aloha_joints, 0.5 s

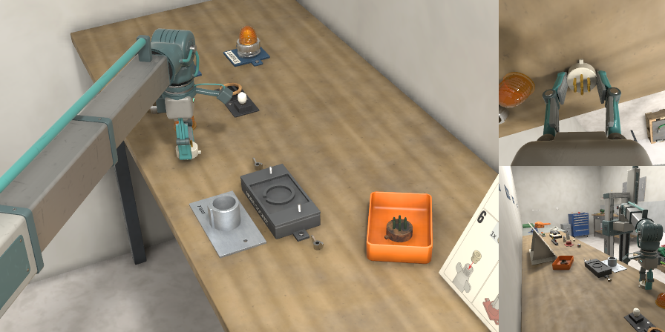R joints 38 86 242 242 0 -86 -104, 791 -581 22, 0 0 -100, -92 40 0, 45. Torso joints 650. Base. Camera -614 -218 971, 77 -27 -57, -38 -92 -7
[0.666, 1.496, 0.242, 0.242, 0.003, -1.499, -1.824, 0.47, 0.650, 0.000, 0.000, 0.000]

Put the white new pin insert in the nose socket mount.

[0.719, 1.537, 0.227, 0.227, 0.004, -1.538, -1.275, 0.37, 0.650, 0.000, 0.000, 0.000]
